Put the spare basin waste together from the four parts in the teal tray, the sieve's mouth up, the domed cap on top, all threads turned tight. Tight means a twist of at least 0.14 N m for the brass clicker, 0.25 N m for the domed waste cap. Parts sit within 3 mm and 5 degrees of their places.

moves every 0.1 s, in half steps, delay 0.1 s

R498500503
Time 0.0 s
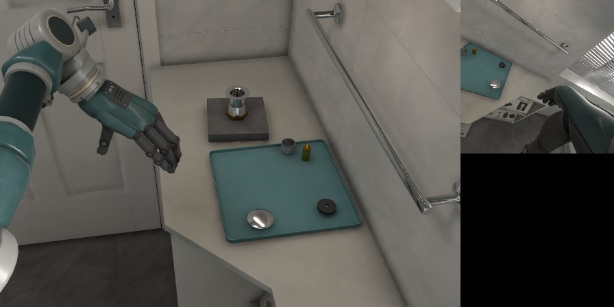C542 R463641405500600500599501486096t515488623i521606624m504606625r487607622l472604602e432601326

hold
R495502507503500502500
R490506510508502506500e499502494
R484512516515502510500e499502492
R478514524521504515500e498502489
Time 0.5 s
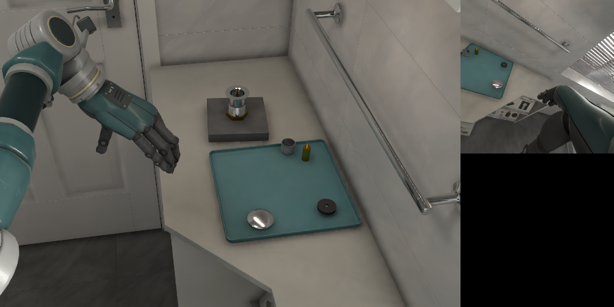C542 R463642406497600503599503485096t515488623i521606624m504606625r487607622l472604602e432601326

R473516528527506521500e498506486
R467514533533508526500e496506482
R459512540538512532500e494504481
R452506544542516537500e495508479
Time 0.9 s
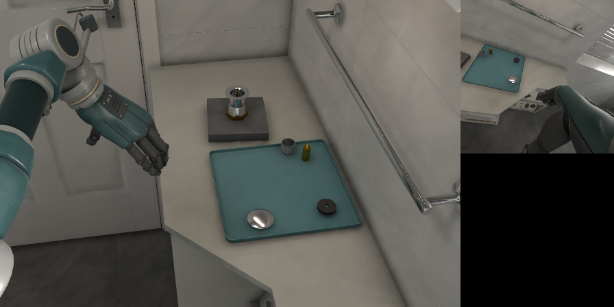C542 R456645413483596523596522483096t515488623i521606624m504606625r487607622l472604602e431602323

R448496549548520544500e495510477
R447486551553526550500e492510473
R448472549554532558500e491510471
R453458550555536564500e490512469
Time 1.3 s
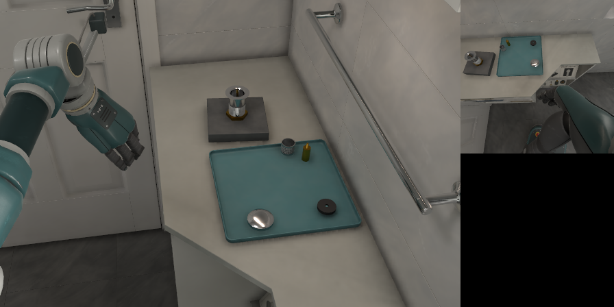C542 R445644424461572558580557483096t515488623i521606624m504606625r487607622l472604602e430603318

R464442548557542572500e490514469
R477428543558548580500e489514467
R494418533556552587500e487516464
R516414519556554594500e485516465
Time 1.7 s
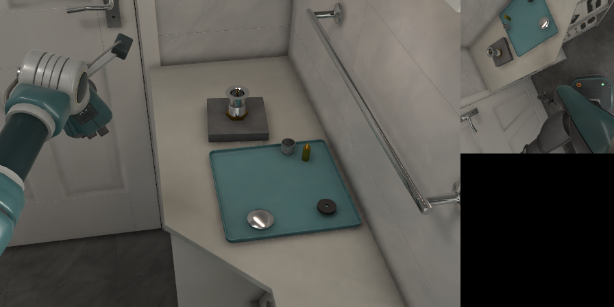C542 R437629435461517590534594497096t515488623i521606624m504606625r487607622l472604602e428605312

R540412506557558599500e484518464
R561418490555560603500e484520464
R581432472554558607500e484522464
R598450455553560611500e483520466
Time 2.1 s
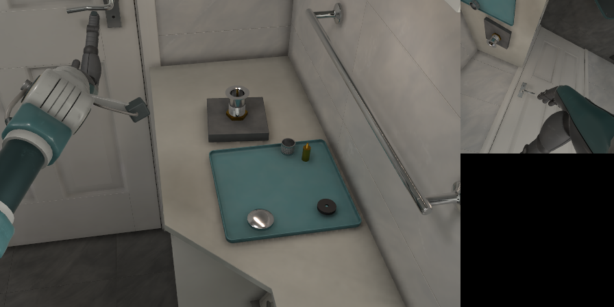C542 R446609436511466593469588536096t515488623i521606624m504606625r487607622l472604602e424607305

R607474439555560613500e482520467
R608500424553560611500e480520466
R606528409552562613500e479520468
R592548401553562609500
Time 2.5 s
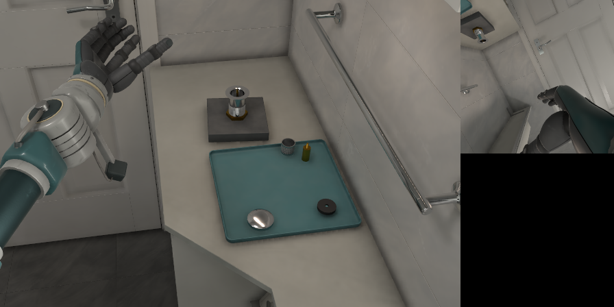C542 R472603423576475559445524580096t515488623i521606624m504606625r487607622l472604602e420610298

R576568400552562603500
R557586398548562598500
R536594398545562593500
R515596403539562587500e477508477
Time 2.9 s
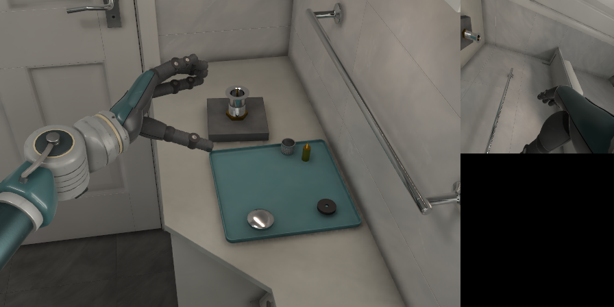C542 R491619399593533518495462593096t515488623i521606624m504606625r487607622l472604602e415615291

R496596409537560580500e478504482
R480592417532558572500e476506478
R469584426527556566500
R462574436523552561500
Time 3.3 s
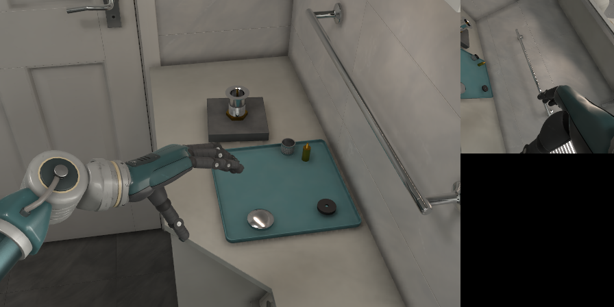C542 R490642377560580499559456568096t515488623i521606624m504606625r487607622l472604602e410617286

R456564444519546553500
R455552453514540546500
R458542463511536540500
R461532472507530532500
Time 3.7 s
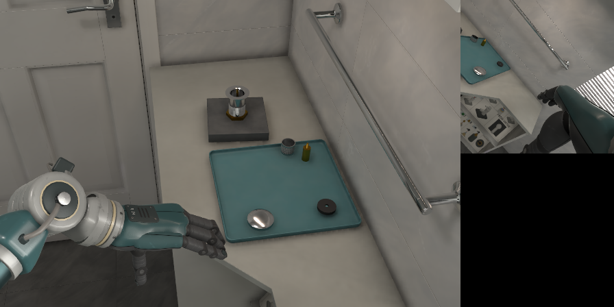C542 R480658364522598498592480535096t515488623i521606624m504606625r487607622l472604602e407619283

R468524480504522525500
R476516485503516517500
R484508491502510511500
R491502499
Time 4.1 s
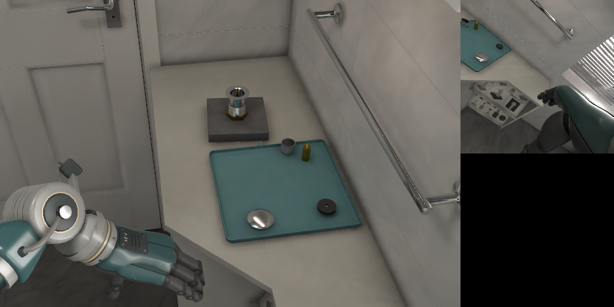C542 R473664358502600500599498517096t515488623i521606624m504606625r487607622l472604602e405619282

hold
hold
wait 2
R499498504
R498498506
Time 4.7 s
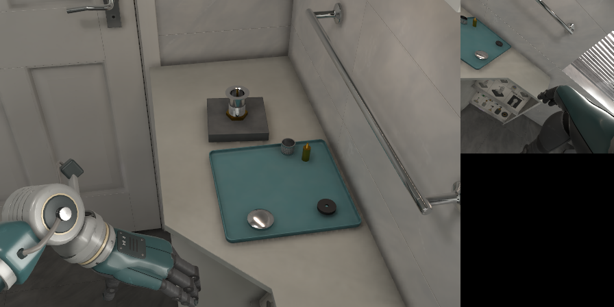C542 R472664358500600500599500516096t515488623i521606624m504606625r487607622l472604602e405619282

hold
hold
hold
B501503502
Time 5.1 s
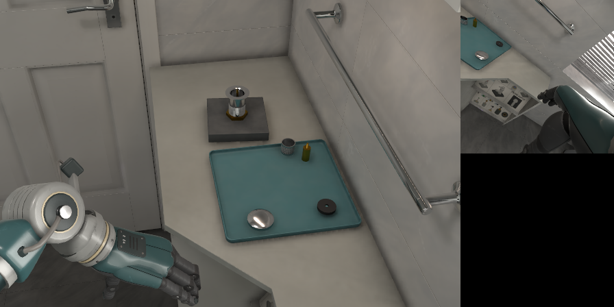C542 R472664358500600500599500516096t515488623i521606624m504606625r487607622l472604602e405619282

B502511505
R499500504 B504522510
B505533515
B507542520
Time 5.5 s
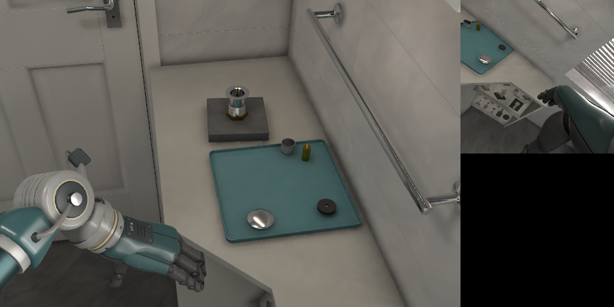C542 R475664370500600500598500518096t515488623i521606624m504606625r487607622l472604602e412619292

B508550524
B509556527
B510561528
B510564530
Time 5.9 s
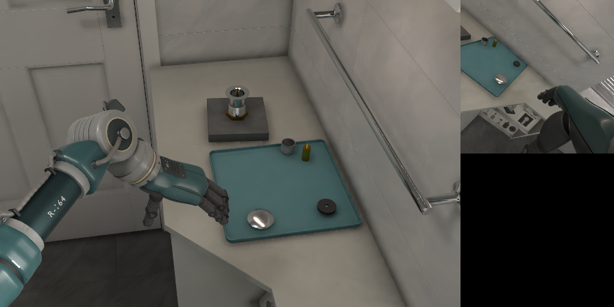C542 R484664403500600500597500526096t515488623i521606624m504606625r487607622l472604602e426619320

B510566531
B510566531
B510564530
B509560529
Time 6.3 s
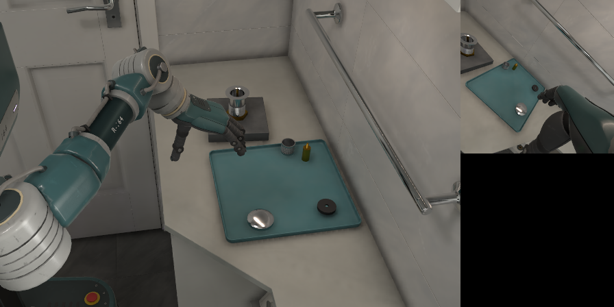C542 R490664444500600500594500535096t515488623i521606624m504606625r487607622l472604602e441619355

B508556527
B508550524
B507542520
B506533516
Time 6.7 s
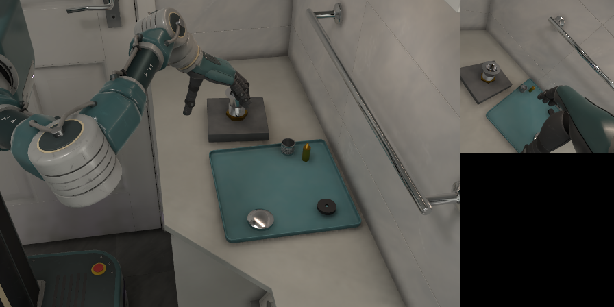C542 R492664473500600500591500541096t515488623i521606624m504606625r487607622l472604602e448619378

B504523511
B503513506
hold
hold
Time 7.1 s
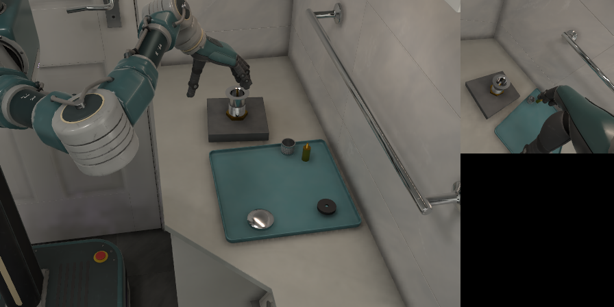C542 R493664486500600500590500544096t515488623i521606624m504606625r487607622l472604602e452619392

hold
hold
hold
hold
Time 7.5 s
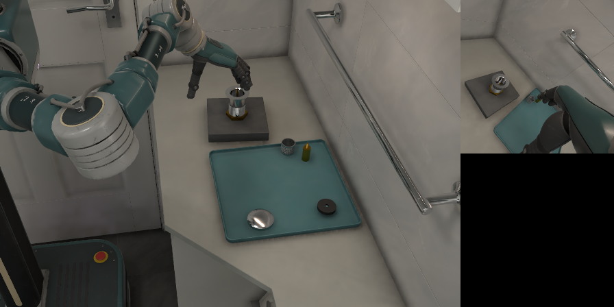C542 R493664485500600500590500544096t515488623i521606624m504606625r487607622l472604602e452619392

hold
hold
hold
Ri499500500m500496500
Ri498500500m500476497r500484501l500495503
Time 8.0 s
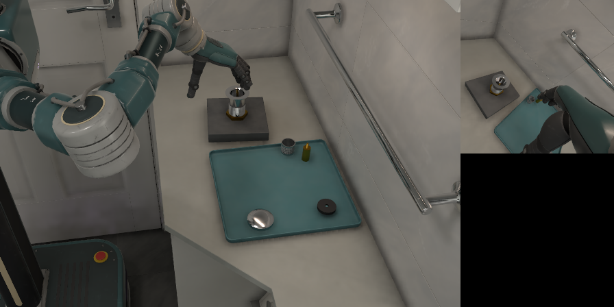C542 R493664485500600500590500544096t515488623i521606624m504606625r487607622l472604602e452619392

Ri496500500m501450480r500456492l502471507
Ri495500500m502446456r502438465l507442492
Rm502467457r503454448l507442462
Rm501489475r502481457l504468453
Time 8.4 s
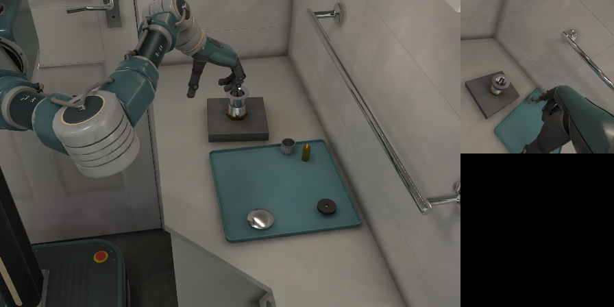C542 R493664485500600500590500544074t515488623i516605624m505548593r489548600l477556603e452619392

Rm500498493l500495469
Rm500499495l500502488
Rt500501501i500498501r500500497
R505504503t500507501i500493501r500500498l501500498
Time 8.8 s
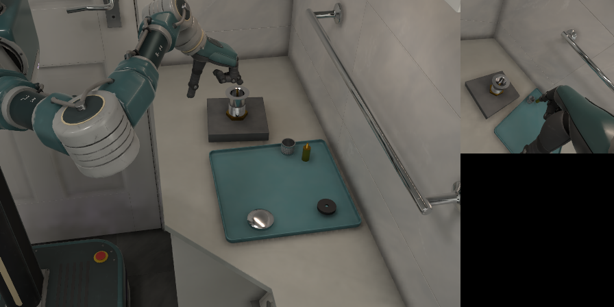C542 R493664485500600500590500544071t515488623i515604624m506544576r490540568l478539561e452619392

R514512505500498500500t500512501i500488501
R529526508500496500500t500514501i500488500
R544540511i500489500
R563554515500496500500i500489500
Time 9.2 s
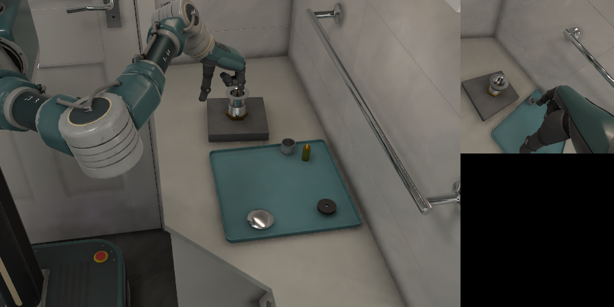C542 R498668486500600500589500546050t515502627i515590626m506544574r490540566l479539560e453621393

R576564517t500503498i500490500
R581570518500496497500t500508500i500496500e528532532
R581570518500496497500t500511500i500497500e528528537
R581568518501496498500t500506500i500493499m500500499r500500499l500500499
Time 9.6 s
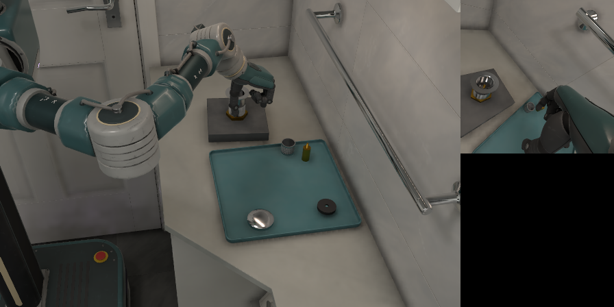C542 R515683490500600500588501548038t515509625i515580626m506544574r490540566l479539560e459627400

R581568518501496498500t500499500i500499500m500499500r501500500l500500499
R573560515501496498500t500502500m500500501r500500501l500499500
R561550514501496498500m500500501r500500501l500500501
R542534510500496497500
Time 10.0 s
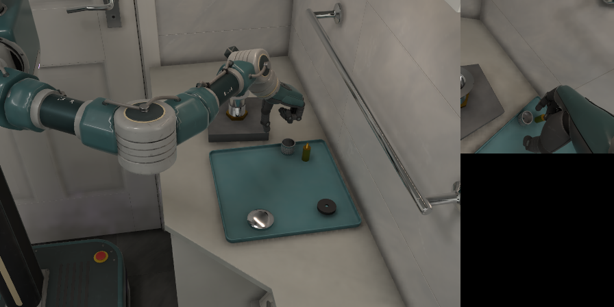C542 R532697493499600500586501551033t515513625i515578626m506543575r490540566l479539559e465635410

R524520507
R512508504
hold
hold
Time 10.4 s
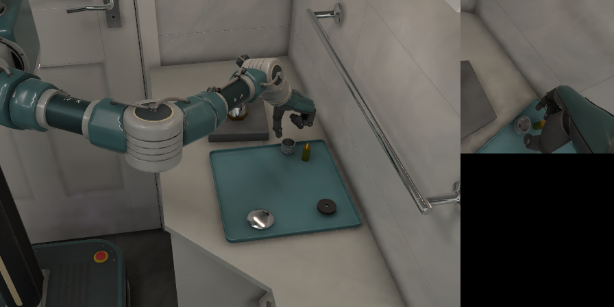C542 R537701494500600499585500552031t515515625i515578626m506544575r490540567l478539560e468639415

hold
R498508503e502498504
R498520503
R498534503
R498546503t500503500i500497500
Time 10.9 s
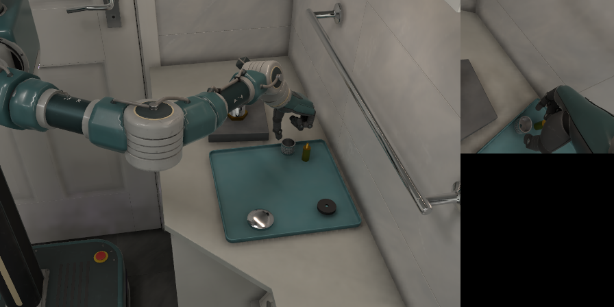C542 R537704494500600500585500552031t515515625i515578626m506544575r490540567l478539560e468639415

R497540505t500505500i500495500
R495526504t500505500
R496512502t500505499i500495499m500500499r500500499l501500499
Rt500501500i500499500
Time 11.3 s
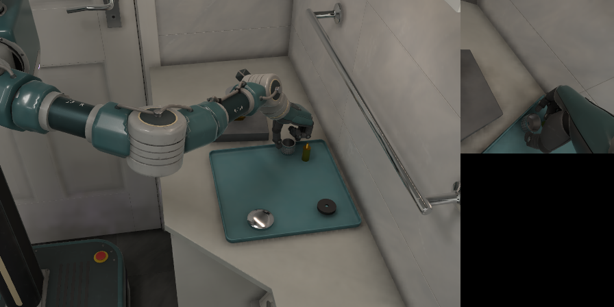C542 R537712495500600500585500552025t515519625i515574626m506544575r490540567l478539560e468643416

Rt500502500i500496500
Rt499501500i499498500
Rt499504500i499495500m500500501
Rt500502500i500498500
Rt501507499i501493499m500500498r500500498l500500499
Rt501508498i501492498m500500497r500500497l500500497
Rt501508498i501491498m500500497r500500497
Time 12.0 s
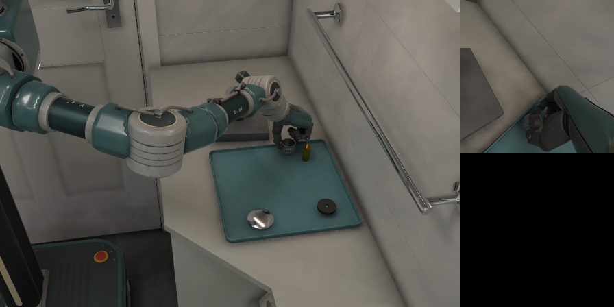C542 R537712495500600500585500552018t515523624i515569626m506543574r490540565l479539559e468644416

Rm500500497r500500497l501500497
Rt500508499m500500497r500500497
Rm500500497r500500497l500501498
R499496502m500500497r500500497l500500498
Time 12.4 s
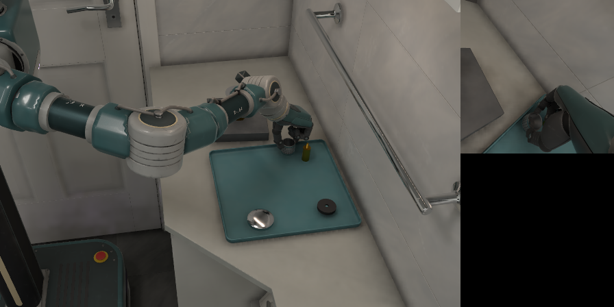C542 R537712495500600500585500552017t515524624i515568625m506543569r490540561l479539555e468644416

R497488500
R496476502m500500497r500501498l500501498
R489458509
R478442521500498500500
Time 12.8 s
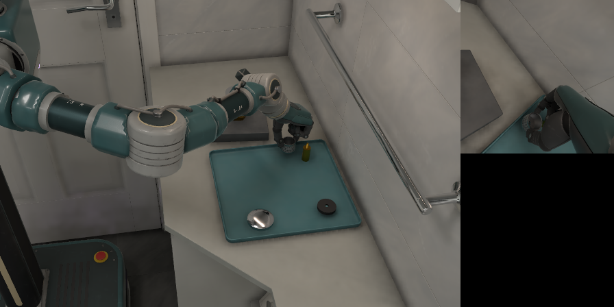C542 R537710495500600500585500552017t515524624i515568625m506543566r491540558l479540553e468643416

R457432536m500501498r499501499l500501499
R443430550500496500500e501456506
R435430557
R431432559499496502500r500502499
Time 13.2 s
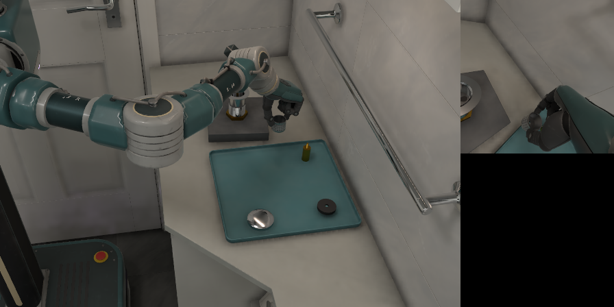C542 R527694503501600500584499554017t515524624i515568625m506544563r490541557l478542552e468633416

R429440562499494502500
R428454564499494502500
R433476560500494500500
R443494550500494500500
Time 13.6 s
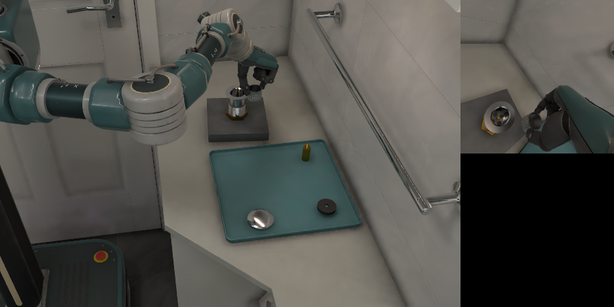C542 R514683515500600500582500557017t515524624i515568625m506544563r490543556l478542551e469628421

R459504534e507496522
R474506523500496500500e504496515
R487504511
R495502504
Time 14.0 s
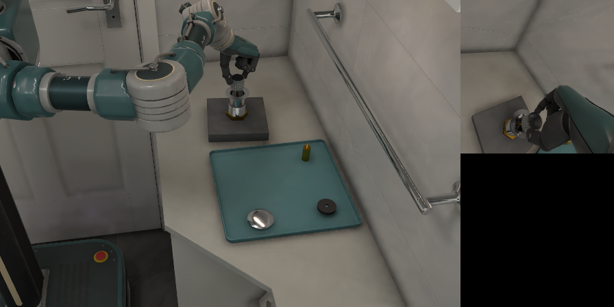C542 R504683523500600500580500559017t515524624i515568625m506544563r490543556l478542551e470626425

hold
hold
R499502504
R501504506
R504510505
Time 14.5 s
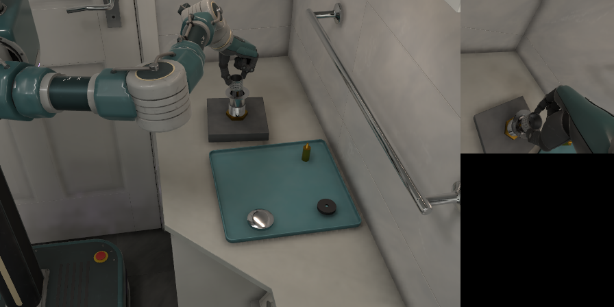C542 R504684523500600500580500560017t515524624i515568625m506544563r490543556l478542551e470627426

R504516505
R500520503
R499522502
R497522500
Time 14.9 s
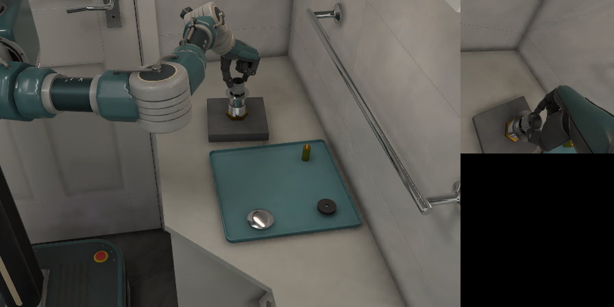C542 R505688524500600500580500560017t515524624i515568625m506544563r490543556l478542551e471629427

R497520500
R499516502t502509498i501494499
R499508502t501507499i500495499
Rt500502500i500498500
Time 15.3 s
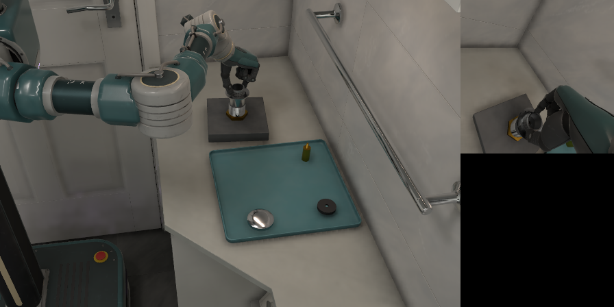C542 R505691524500600500580500560018t515524624i515568625m506544563r490543556l478542551e471631427

R498500503500498500500t499499500i500500499
R498500503500496500500t499498500i500501500
Rt500498500i501502500
Rt500498500i500503500
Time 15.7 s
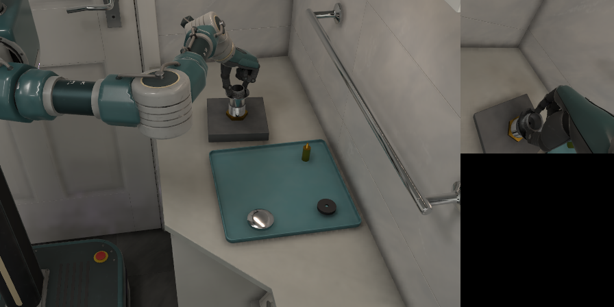C542 R505692524500600500579500561020t515522625i515569625m506544563r490543556l478542551e471632427

Rt500496500i500504500m500500502r500499501l500499501
Rt500497500i499504500m500499506r500500503l500498504
Ri500503500m500498507r500498505l500499503
R497498500t500504500i500498500m500500509r500498508l501499507
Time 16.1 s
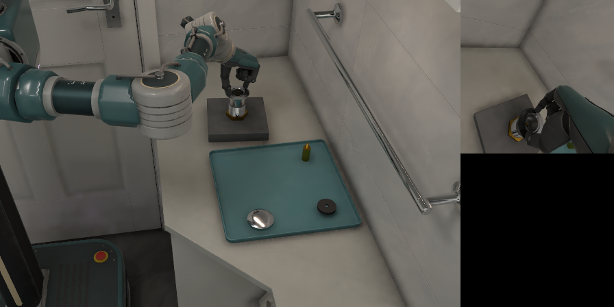C542 R505692524500600500579500561025t515519625i515573625m506544566r490542558l478540553e471632427

R497488500t501506499i501496500m500500505l501499505
R501478498t500503500i500499500m500501503
R521482481500504500500t500503500i500499500
R546492459500506500500t500506499i500495499m500500499r500500499l500500499e493494475
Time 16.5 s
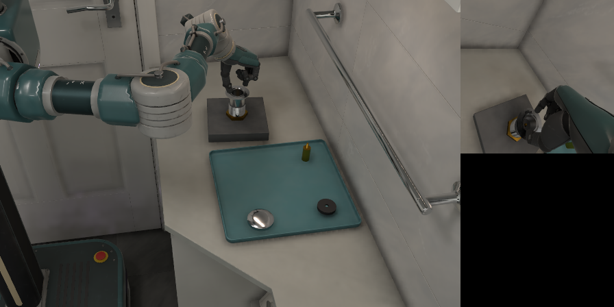C542 R505690524500600500579500561020t515523624i516572625m506543574r490540565l479539559e471631426

R566506441500508500500t500501500i500498500m500500501r500500501l500500501
R576514434500508500500t500498500i499500500m500500501r500500501l500500501
R579522431500508500500
R579520431501510498500
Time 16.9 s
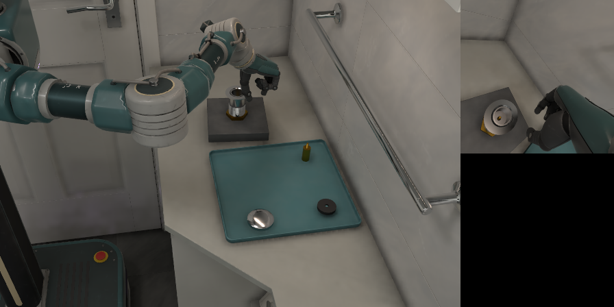C542 R519690512500600500582500557017t515525624i515570625m506543574r490540566l479539560e469631420

R580520429501510498500t500499500e494518481
R579520431500510500500e495512489
R570522437500510500500
R559522448501508498500
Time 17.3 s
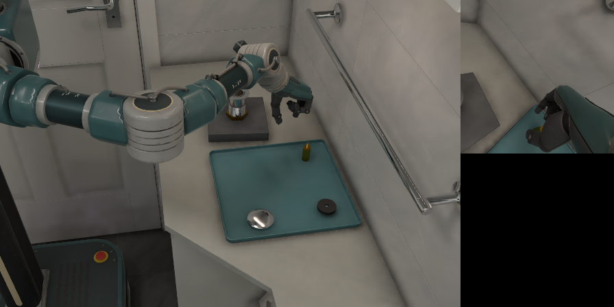C542 R537696496499600500586500551020t515523624i515571625m506543574r490540566l479539560e468635416

R540520465501508498500
R521514481
R507506493498504499500
hold
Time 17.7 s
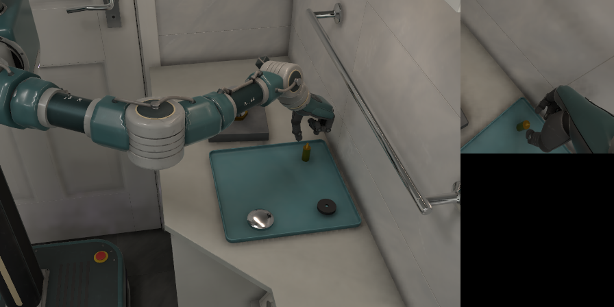C542 R547700488499600501589500546020t515523624i515571625m506543574r490540566l479539560e468639416

hold
hold
R499508502
R499520502
